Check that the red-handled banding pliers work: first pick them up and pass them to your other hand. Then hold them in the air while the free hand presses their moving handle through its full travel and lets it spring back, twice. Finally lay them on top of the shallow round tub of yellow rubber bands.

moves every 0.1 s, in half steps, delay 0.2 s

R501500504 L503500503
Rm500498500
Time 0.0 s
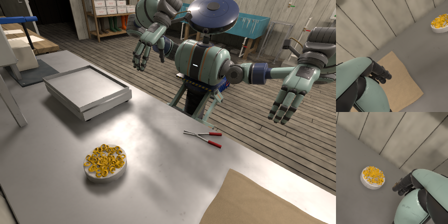C538 R496563407499600501436500423096t515488623i521606624m504606625r487607622e472548492 L597572358500600500563500577096t515512623i521394624m504394625r487393622e672563421

Ri498500500m500481499r500489501
Ri496500500m500456485r500458494
Ri495500500m502444462r502436467
Rm502457456r503448447
Ri498500500m502481468r502476456
Rr501496478
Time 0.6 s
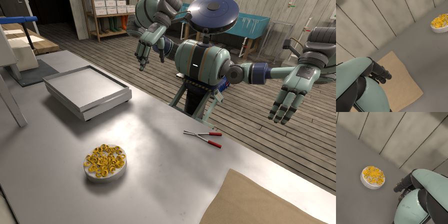C538 R496564408499600501436500423076t515488623i517605624m505553601r488551604e472548492 L597572358500600500563500577096t515512623i521394624m504394625r487393622e672563421

Rm500499494r500499493
Rm500500495r500500495
hold
Li501500500r500511501
Li502500500m501500500r500542494
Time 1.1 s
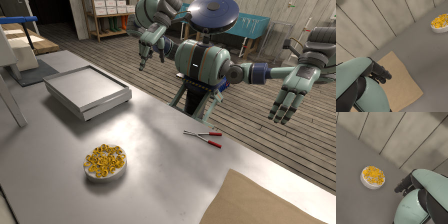C538 R495564408499600501436500423071t515488623i516605624m506543576r490539568e472548492 L597572358500600500563500577096t515512623i521394624m504394625r487393622e672563421

Lm502500500r502564467
Li502500500r503552448
Lr503525455
Lr501504475
hold
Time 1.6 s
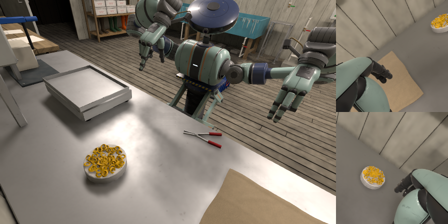C538 R495564408499600501436500423072t515488623i516605624m506544574r490540566e472548492 L597572358500600500563500577096t515512623i523395624m506394625r489456592e672563421

Li500502501r500500496
R513506501500498500500t500504501i500497501 Lt500496501i500507501m500504500
R532518499500494500500t500507502i499493502e508502493 Lt500493501i500510501m500507500
R555534494500490500500t500510501i500490501e512502487 Lt500490501i500511500m500510500
R576546491500486500500t500511501i500489501 Lt500490501i500510500m500511500
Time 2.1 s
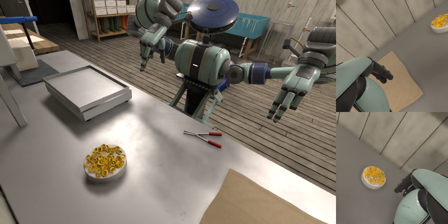C538 R497565407500600501437500422069t515490624i516604624m506544574r490540566e472548491 L597572358500600500563500577096t515510624i524400626m506396625r490460567e672563421

R587554487500484500500t500510499i500490497 Lt500489500i500510500m500511500
R589560486499484498500t500509494i500490491 Lt500489500i500511500m500511500
R589558488499482498500t500510488i500490487 Lt500489500i500511500m501511500
R589558488499482498500t500510484i500491485 Lt500490500i500511500m501511500
R589558488500484500500t500505491i500497493e536520465 Lt500489500i500511500m500511500
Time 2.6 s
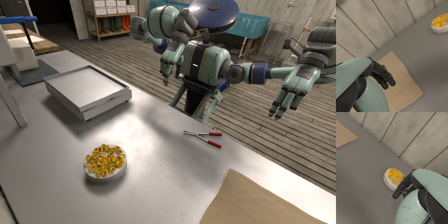C538 R517578404500600501448500415043t515506622i515585620m506544574r490540566e477550486 L597572358500600500563500577064t515494624i524417626m506413625r490460566e672563421

R591558487500484500500t500505493i500497495e545496477 Lt500490500i500505500m500511500
R589554488497484499500t500503498i500499500r500500499e545496477 Lt500490500i500505500m500505500
R588554489497484499500t500507498i501494499m500500497r500500497e541516467 Lt500497500i500503500m500505500
R588558489499482498500t500501499i500499499m501500500r501500500 Lt500497500m500504500
R587560487500482500500t500502500i500498499m500500499r501500500 Li500502500m500502500
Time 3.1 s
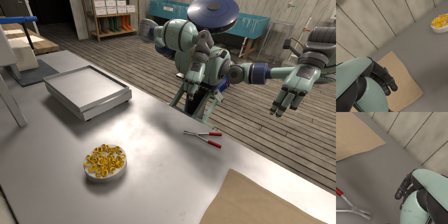C538 R541594399500600500461500408030t516516608i516578609m506544574r490540566e488550479 L597572358500600500563500577036t515479625i524428626m506427625r490460566e672562422

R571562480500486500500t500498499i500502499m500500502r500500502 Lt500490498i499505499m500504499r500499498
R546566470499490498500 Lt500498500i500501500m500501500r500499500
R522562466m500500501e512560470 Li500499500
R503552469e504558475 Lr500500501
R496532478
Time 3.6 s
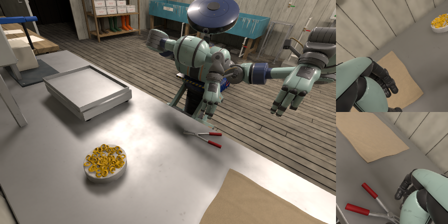C538 R558611393500600500473500404028t516517607i516577608m506544574r490540566e500558470 L597572358500600500563500577026t515474624i523433625m506431625r490459566e672563421

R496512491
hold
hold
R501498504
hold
